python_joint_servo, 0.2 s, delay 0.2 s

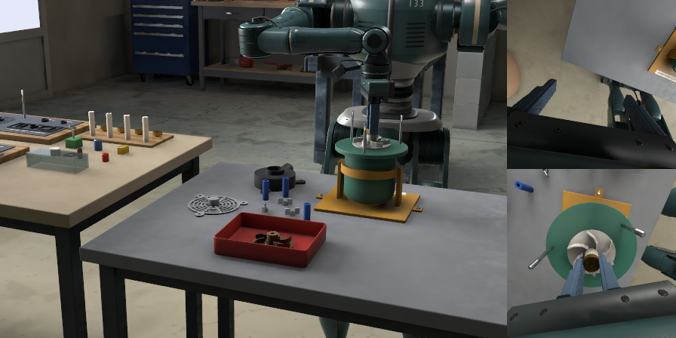R joints 84 19 -86 104 -95 93 160, 394 -15 195, 0 0 -100, -97 -26 0, 24. L joints 18 111 -7 128 112 -87 33, 299 373 310, 0 0 -100, 0 -100 0, 110. Torso joints 425. Base. Camera 2080 114 599, -93 -23 -29, -24 97 0
right.servo_j([1.465, 0.333, -1.509, 1.821, -1.661, 1.622, 2.795])
right.gripper.move(0.024)
left.servo_j([0.310, 1.931, -0.127, 2.235, 1.961, -1.512, 0.576])
left.gripper.move(0.110)
torso.move(0.425)
base.move(0.000, 0.000, 0.000)

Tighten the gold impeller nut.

right.gripper.move(0.036)
